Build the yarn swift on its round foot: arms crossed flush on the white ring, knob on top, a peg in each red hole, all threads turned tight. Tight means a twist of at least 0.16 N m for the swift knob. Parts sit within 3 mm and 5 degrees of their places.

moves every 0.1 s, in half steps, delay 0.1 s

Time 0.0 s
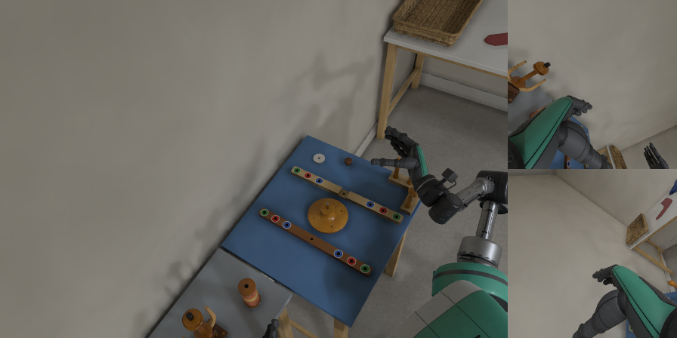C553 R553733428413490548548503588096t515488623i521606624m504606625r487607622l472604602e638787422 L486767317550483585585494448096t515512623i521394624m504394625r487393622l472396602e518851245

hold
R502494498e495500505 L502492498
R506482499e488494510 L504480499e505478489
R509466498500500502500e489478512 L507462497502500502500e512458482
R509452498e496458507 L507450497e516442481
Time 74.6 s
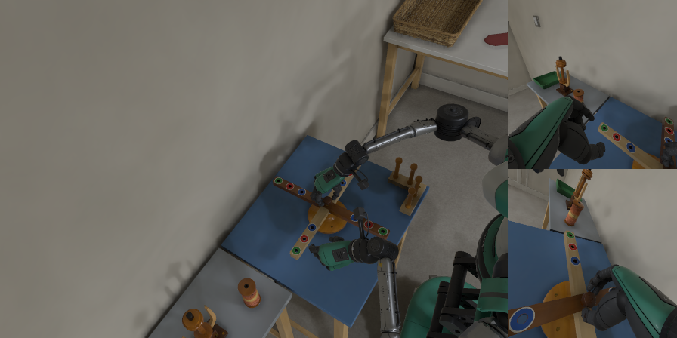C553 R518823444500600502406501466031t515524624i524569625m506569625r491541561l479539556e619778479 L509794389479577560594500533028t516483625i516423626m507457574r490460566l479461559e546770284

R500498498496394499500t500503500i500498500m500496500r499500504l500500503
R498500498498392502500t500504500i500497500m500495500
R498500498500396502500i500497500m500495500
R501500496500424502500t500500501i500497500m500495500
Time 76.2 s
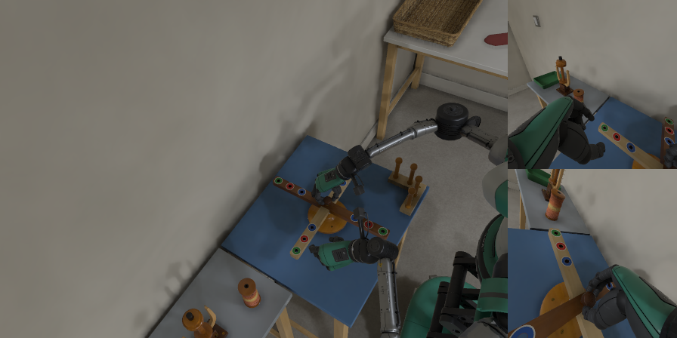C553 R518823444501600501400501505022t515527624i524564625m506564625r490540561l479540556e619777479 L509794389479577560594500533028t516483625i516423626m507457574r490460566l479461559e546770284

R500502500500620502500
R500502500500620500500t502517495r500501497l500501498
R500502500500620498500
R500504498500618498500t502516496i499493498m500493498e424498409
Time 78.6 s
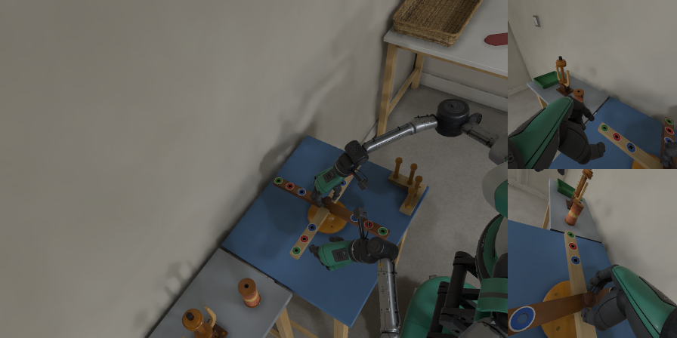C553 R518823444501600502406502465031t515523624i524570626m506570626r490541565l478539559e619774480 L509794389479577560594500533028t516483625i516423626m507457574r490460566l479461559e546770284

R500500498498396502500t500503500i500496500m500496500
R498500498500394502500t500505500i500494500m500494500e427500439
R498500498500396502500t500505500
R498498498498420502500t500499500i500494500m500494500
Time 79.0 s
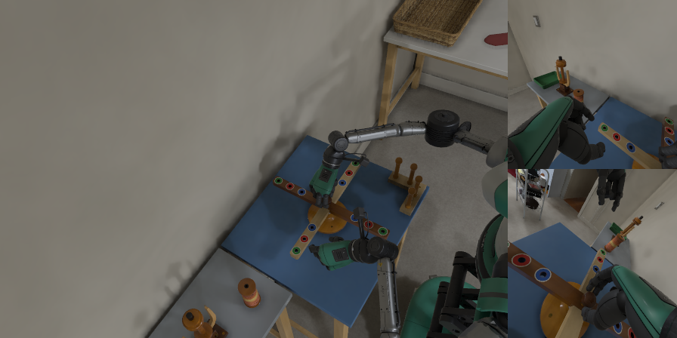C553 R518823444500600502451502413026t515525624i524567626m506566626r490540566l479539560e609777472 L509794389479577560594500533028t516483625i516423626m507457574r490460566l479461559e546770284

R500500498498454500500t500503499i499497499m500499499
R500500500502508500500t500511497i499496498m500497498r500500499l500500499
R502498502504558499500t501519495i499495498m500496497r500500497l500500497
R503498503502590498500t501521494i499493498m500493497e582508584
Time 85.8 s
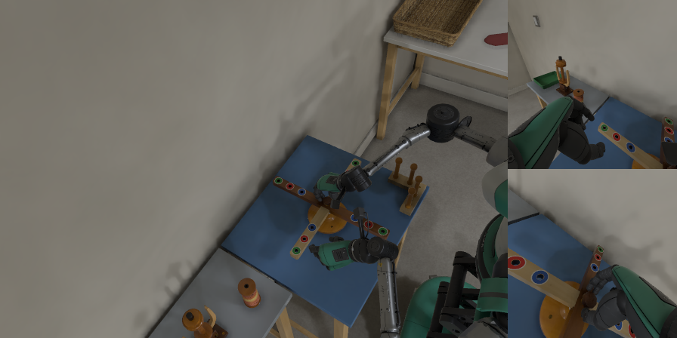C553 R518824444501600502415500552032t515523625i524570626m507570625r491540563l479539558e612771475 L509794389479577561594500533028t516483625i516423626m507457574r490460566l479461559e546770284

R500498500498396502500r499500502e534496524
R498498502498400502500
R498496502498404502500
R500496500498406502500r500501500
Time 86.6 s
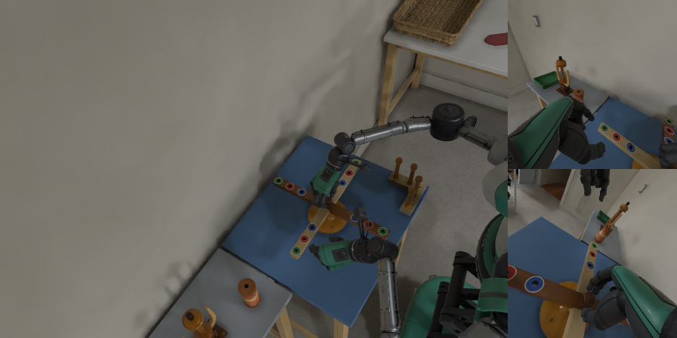C553 R518823444500600502434501425031t515524625i524570626m507569625r490540566l478539560e614775476 L509794389479577560594500533028t516483625i516423626m507457574r490460566l479461559e546770284

R498498498500414502500t500501500i500494500m500494500
R501500496500446500500i500498499m500494499
R500500500502496500500m500497499
R502500502502550498500t500511498i499496499l501500499
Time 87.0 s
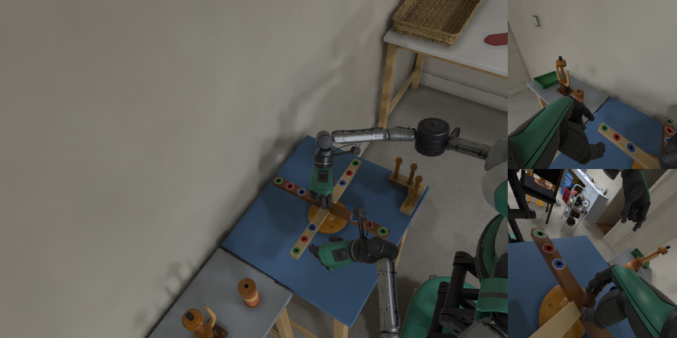C553 R517823444500600501485501401025t515524625i524564626m507563626r490540566l478539560e600774462 L509794389479577560594500533028t516483625i516423626m507457574r490460566l479461559e546770284

R501498504502584500500t501517496i499493498m499497498r500500497l501500497e578506583
R503498503502600500500t502518495i499492498m499496498
R502500500502604500500t504518495i498490497m499493497r500500497
R500500498500602500500t504518495i498489497m500492497r500500497l501500498
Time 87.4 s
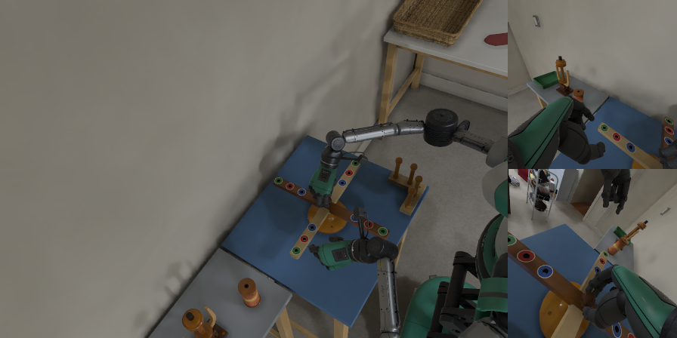C553 R517824444500600502442502418022t513527624i524564626m506564625r490540563l479539557e611775474 L509794389479577560594500533028t516483625i516423626m507457574r490460566l479461559e546770284

R500500498500598502500t505518495l501500498e535466528
R500500500500596502500i498489497r500500497l500500498e521474517
R500500500502596500500r500500497l500500498
R500500498502598500500
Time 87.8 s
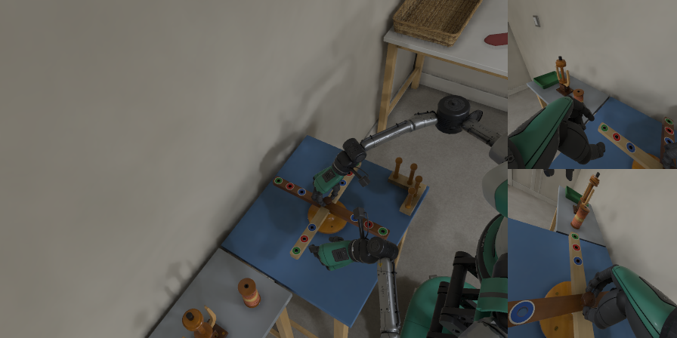C553 R518823444500600501404500473021t513527624i524564626m506563625r490540561l479539555e620770481 L509794389479577560594500533028t516483625i516423626m507457574r490460566l479461559e546770284

R500500498502604500500r500501497l500501498
R500502498502612500500
R498502498502620500500
R498502498502622500500t506519495r500501499l500501499e423500430
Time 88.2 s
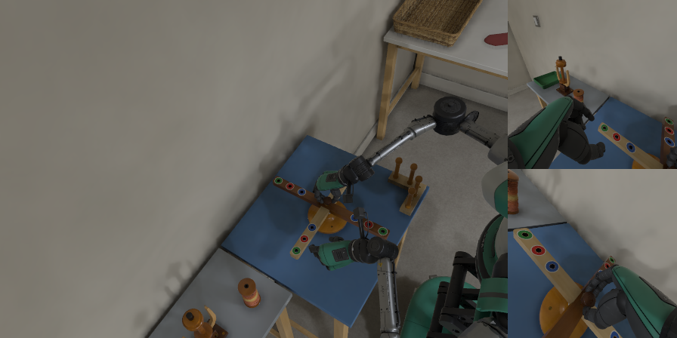C553 R518823444500600500409500542021t514527624i524564626m506563625r490541557l478540553e614769477 L509794389479577560594500533028t516483625i516423626m507457574r490460566l479461559e546770284

R498502498502622500500
R499502496502620498500t506517495i498490497m500494498
R499502496502594498500t502508498i499496499m500497499
R499502496502556498500t499500500i500501500m500501500r500499500l500499501
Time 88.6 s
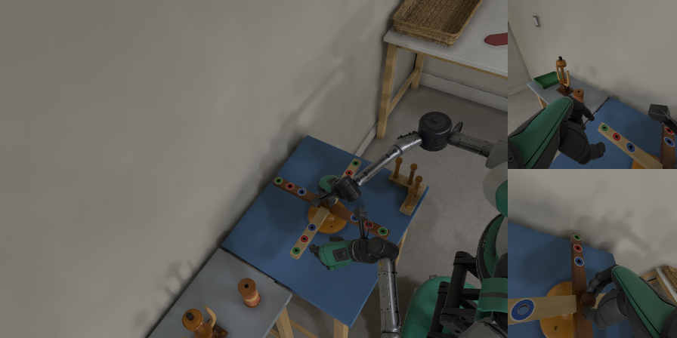C553 R518823444499600500471499596021t514527625i524564625m506563625r490542557l478541552e600770463 L509794389479577560594500533028t516483625i516423626m507457574r490460566l479461559e546770284

R498502498500492500500t500499500e501494504
R498502500500432500500t501498500i500501500m500501500e533486552
R500500502500392500500t501497500i500501500m500501500
R500498502500380500500t500496500i500504500m500503500
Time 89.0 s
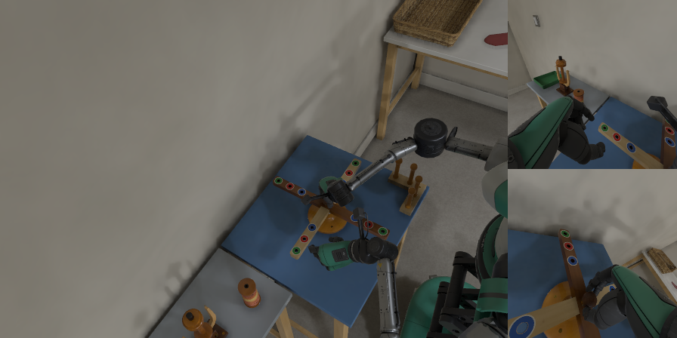C553 R517824444500600501473499596026t513525625i524566626m506566625r490541557l478540552e599770462 L509794389479577560594500533028t516483625i516423626m507457574r490460566l479461559e546770284

R500496500500380502500m500503499e577492576
R500496500500380502500t500499500i500503500r500500501l501500501
R500496500500386502500t501501500m500501500r500500504l500500503
R500498502498392500500r500499504e546496533
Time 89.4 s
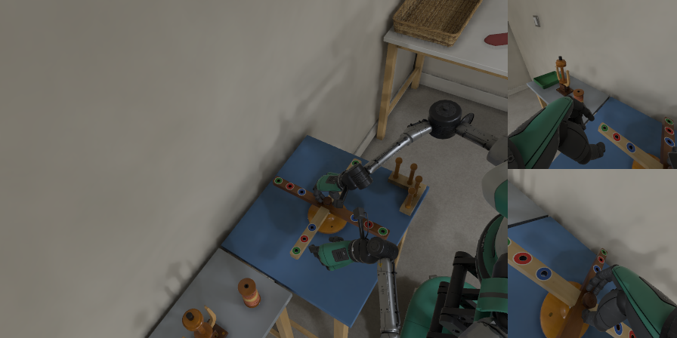C553 R518824444501600502411500545032t513522625i524569626m506569625r490541557l478540553e613768477 L509794389479577561594500533028t516483625i516423626m507457574r490460566l479461559e546770284

R498498502498398500500m500501501r500500506
R498496502498404502500t501501500l500500502
R500498500498406502500e498516498
R500496500498406502500r500500502
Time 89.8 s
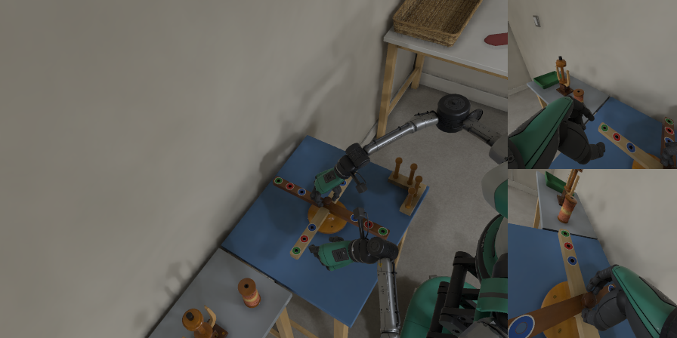C553 R518824444501600502403501475032t514523624i524570626m506570626r490540563l478540556e619769481 L509794389479577560594500533028t516483625i516423626m507457574r490460566l479461559e546770284

R498498500498402500500r500500502l501500502
R500500500498398500500t500505500i499494500m500495500l501499503
R500500498498396500500i499493500m500494500
R500500498498400502500t500505500i500493500m500494500
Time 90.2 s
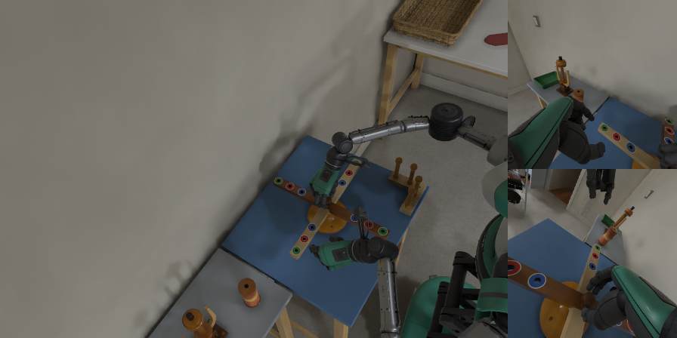C553 R517823444500600502439502421030t515524625i524569626m506569626r490540566l478540558e612774475 L509794389479577560594500533028t516483625i516423626m507457574r490460566l479461559e546770284

R501500496498426502500t500500499i500498500m500494500
R500500498500464500500t500504499i500496499m500498499
R500500502504520499500t500513497i499494498m500497498r500500498l500500499e518494520
R499500504504566499500t501520495i499492497m500496497r500500497l501500497
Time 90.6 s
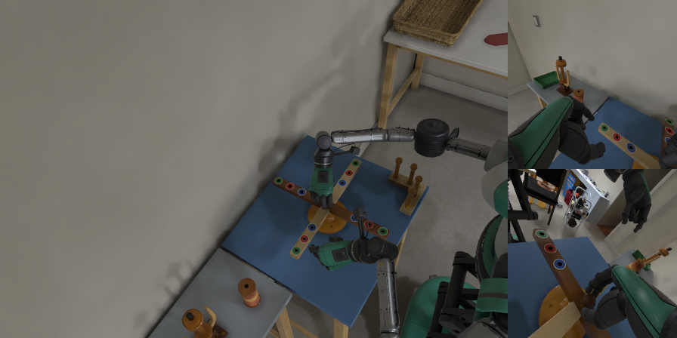C553 R517823444500600500485500401025t516524625i524564626m506563626r490540566l479539560e600774462 L509794389479577560594500533028t516483625i516423626m507457574r490460566l479461559e546770284

R502498502502592500500t500516496i499494498
R502498500500600500500i499493498r500500497e577490570
R500498500500602500500t502514496i498492497m500494498r500500497l500500498
R500500500500598500500t503516496i498491497m500493498l500500498
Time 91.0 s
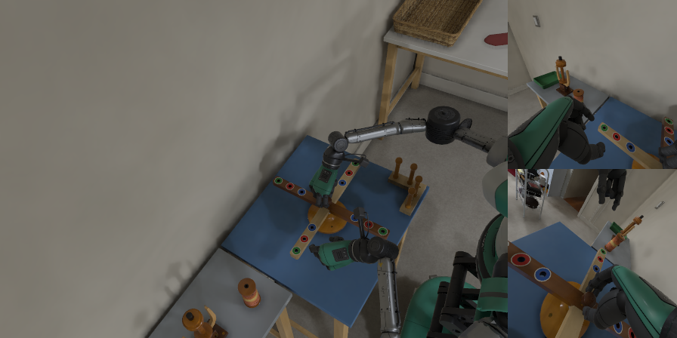C553 R518824444501600502436502423022t514527624i524564626m506564625r491540563l479539557e613774476 L509794389479577560594500533028t516483625i516423626m507457574r490460566l479461559e546770284

R500500500502594502500t504518495i498490497m499492497r499500497l500500498
R500500500502592500500r499500497l500501498
R500500500500596500500l500501498
R498500500500600500500t504518495r500501498l500501498
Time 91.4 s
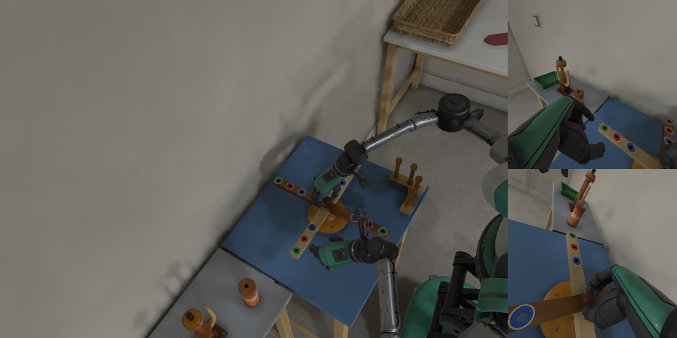C553 R518824444500600502403500478021t514527624i524564625m506563625r490540559l479540554e619768481 L509794389479577560594500533028t516483625i516423626m507457574r490460566l479461559e546770284

R500500500500608500500
R500500500500616500500
R500502500500620500500m500493498r500501499l500501498
R500502498502622498500
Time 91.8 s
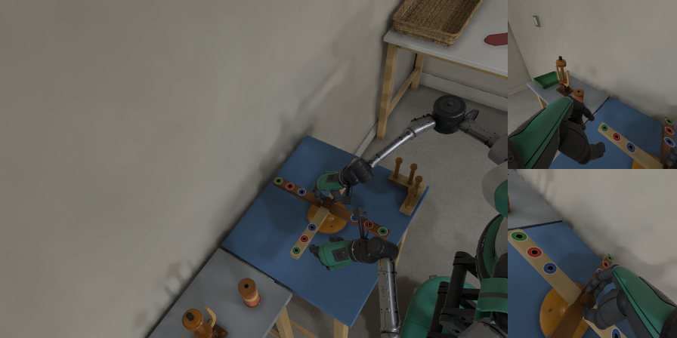C553 R518823444500600500412500548021t514527624i524563625m505563625r490541558l478541552e613766477 L509794389479577560594500533028t516483625i516423626m507457574r490460566l479461559e546770284

R500502498502622498500e419508412
R501502496501616496500t503514497i499493498m500495498r500501499
R501502496501584496500t501505499i500498499m500498499r499500500
R501502496498548498500t501499500i500501500m500501500r500500501l500500501
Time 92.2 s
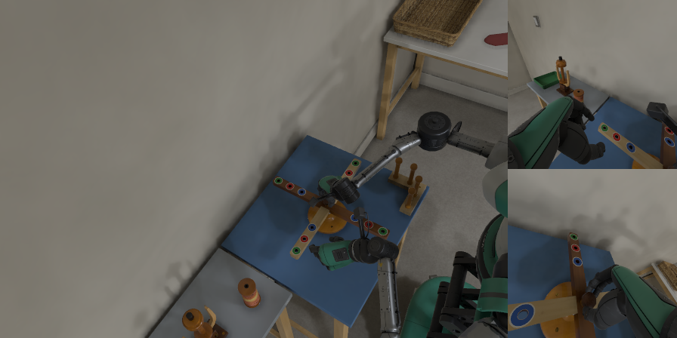C553 R517823444499600501476498597021t513527624i524563625m506563625r490542557l478541551e599768461 L509794389479577560594500533028t516483625i516423626m507457574r490460566l479461559e546770284

R500502498500520498500t501498500i500501500r500499501
Rt501498500i500502500m500501500
Rt501498500i500502500m500502500
Rt500497500i500503500m500503500
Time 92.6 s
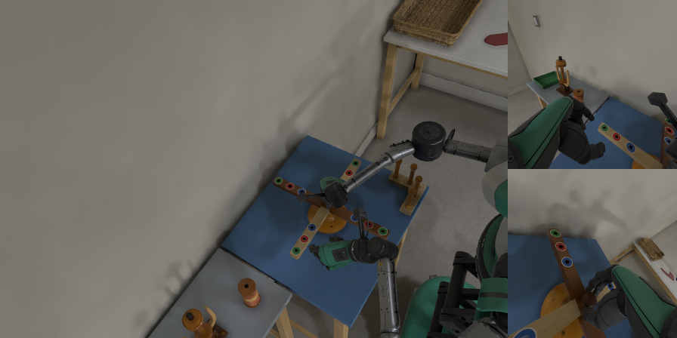C553 R517823444499600502497498600026t514525624i524565625m506566625r490541557l478541552e595769456 L509794389479577560594500533028t516483625i516423626m507457574r490460566l479461559e546770284

R502500498498500500500t500498500
Rt500499500m500501499
Ri500501500
R500500500500476500500t501501500i499502500m500501500r500499503l500500502
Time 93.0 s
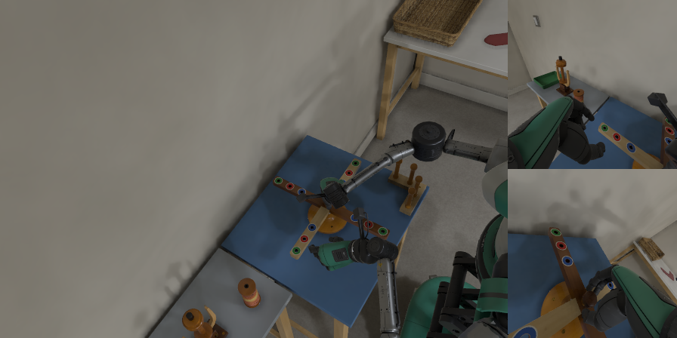C553 R517823444500600501497499600031t514523624i524568625m506568625r490541557l478541552e595769456 L509794389479577560594500533028t516483625i516423626m507457574r490460566l479461559e546770284

R500498502500430500500r500499506l501498505e537486557
R499498504500396500500m501501501l501499504
R501498504500382500500r500500504e571484585
R502498500500380500500r500500502l500500502
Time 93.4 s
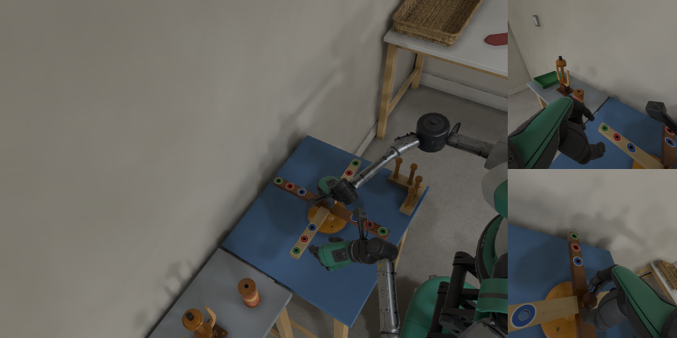C553 R517824444500600501458499591031t514523624i524570626m506569625r490540562l478540556e601768465 L509794389479577561594500533028t516483625i516423626m507457574r490460566l479461559e546770284

R500496500498378502500r500500502e575494568
R500498500498382502500r500500502
R500498500498390502500l500500502e550496535
R500498500498398502500
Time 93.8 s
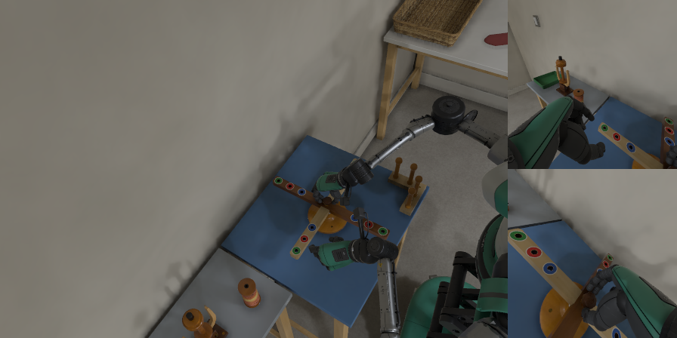C553 R518824444501600501405500531031t515523624i524570626m507569626r490540565l478540557e615766478 L509794389479577561594500533028t516483625i516423626m507457574r490460566l479461559e546770284

R498496500498404502500
R500498500498408502500l501499501
R500498500498408502500
R500498500498404500500
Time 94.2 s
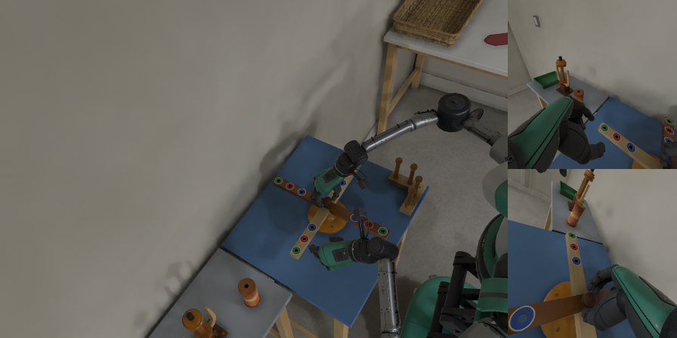C553 R518823444500600502407501464031t515523624i524570626m507569626r490540566l478540559e619768481 L509794389479577560594500533028t516483625i516423626m507457574r490460566l479461559e546770284

R500500500498400500500t500503500i500497500m500496500
R500500498498396502500t500505500i500495500m500494500
R500502498500396502500i500495500m500494500
R498500498500416502500t500499500i500494500m500494500
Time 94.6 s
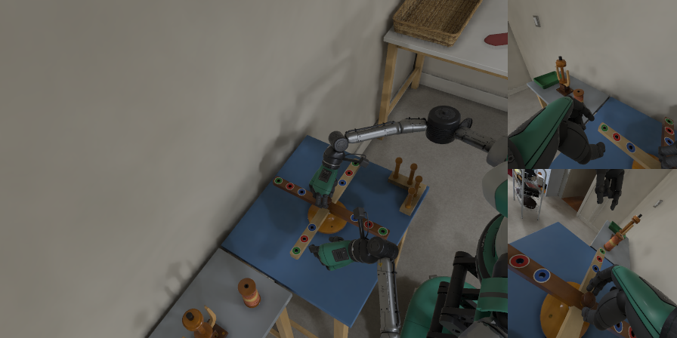C553 R518824444501600501449501414027t515525624i524568626m507566626r490540566l479539560e610774473 L509794389479577560594500533028t516483625i516423626m507457574r490460566l479461559e546770284

R501500496500448502500t500501499i500499499m500498499
R500500500502502500500t501510498i500497499m500497498r500500499l500500499
R502498502502554498500t501517496i499497499m500497498r500500497l500500497e552502561
R502498502502588498500t501514497m500498499l501500497
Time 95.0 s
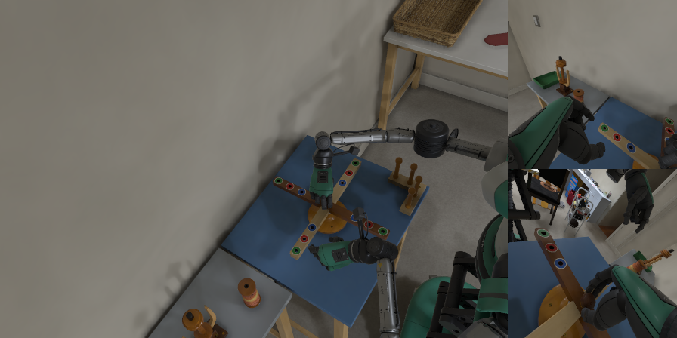C553 R517824444500600501483501401024t515524624i524564625m506563625r490540566l479539560e600774463 L509794389479577561594500533028t516483625i516423626m507457574r490460566l479461559e546770284

R502498500500600500500t501513497i499495499m500496499r500500497
R500498500502604500500t503514497i499492498m499494498r500500497l501501497e571480559
R500498498502600500500t503515496m499493497
R500500498502594502500t503517495i499491497m499492497r500500497
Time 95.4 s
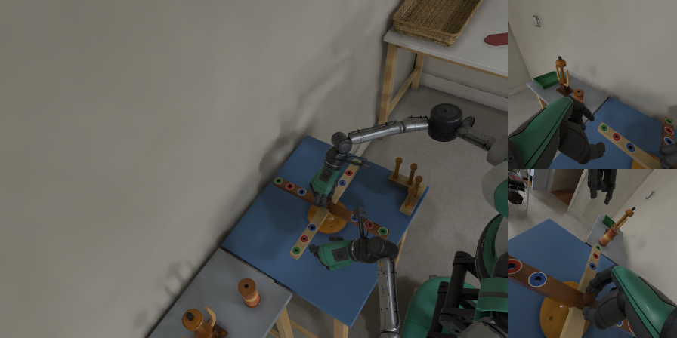C553 R517824444501600502427502432022t514527624i524565625m506564625r490540562l479539556e615773478 L509794389479577560594500533028t516483625i516423626m507457574r490460566l479461559e546770284

R500500500500592502500m500493497r500500497l500500498
R500500500500594500500t504518495l500500498
R500500500502596500500r500501498l500500498
R500500498502604500500
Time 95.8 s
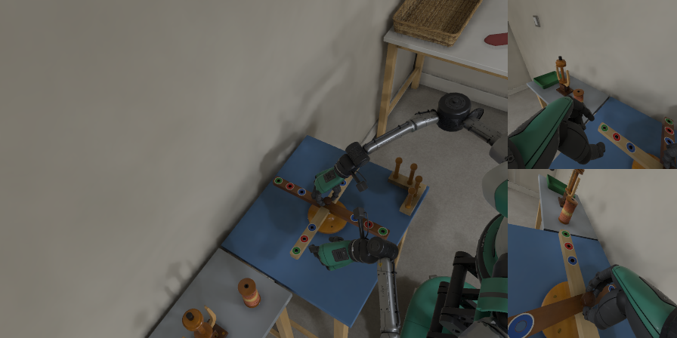C553 R518824444500600500401501489021t513527624i524564625m506563625r491540559l479540553e619767481 L509794389479577560594500533028t516483625i516423626m507457574r490460566l479461559e546770284

R498500498502614500500
R498500498502620500500m500493498r499501499l500501499
R498500498502620498500e421504429
R498502498502620498500
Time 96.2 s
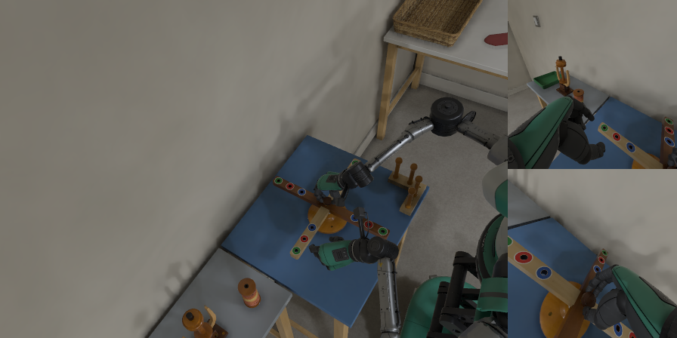C553 R518824444500600500420500561022t513527624i524564625m506563625r490541558l479540552e611767475 L509794389479577560594500533028t516483625i516423626m507457574r490460566l479461559e546770284

R499502496502620498500t505516496i498492498m500494498r500501499
R499502496502594498500t502507498i499497499m500497499e442510422
R499502496500556498500t501500500i500501500m500500499r500500501
R498502498500492498500t500499500m500501500r500499501
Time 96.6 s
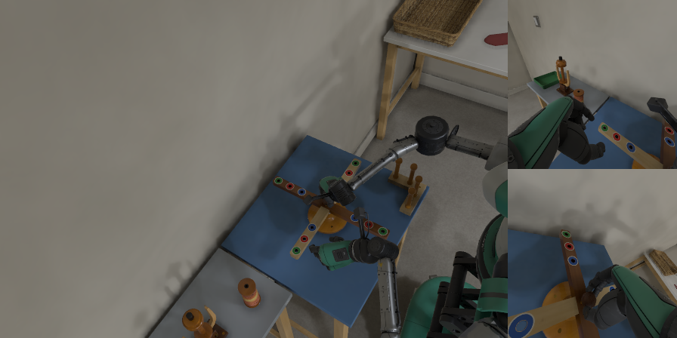C553 R518823444499600501486499599022t513527624i524565625m506564625r490542557l479541551e597769459 L509794389479577560594500533028t516483625i516423626m507457574r490460566l479461559e546770284

R498500500500432498500t501498500i500501500m500501500
R500498502500392498500t501497500i500502500m500501500e560486579
R502498502500382500500t500497500i500503500m500501500
R502496500500380502500m500502500e577490576
